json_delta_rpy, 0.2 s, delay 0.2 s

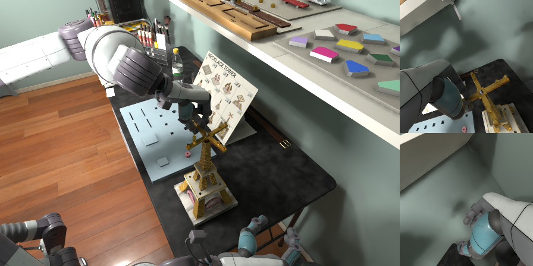R 648 -641 996, 90 31 -30, 32 -95 0, 45, tips 21 26 153, 30 91 154, 6 91 154. L 688 -309 1068, 8 -8 -99, -100 2 -8, 0, tips 24 -44 152, 24 -70 154, 9 -56 78. Base. Camera 372 -719 1540, 44 57 -70, 78 -63 -2

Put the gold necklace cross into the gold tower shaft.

{"left": {"position": {"x": -0.1, "y": -0.1, "z": -5.3}}}
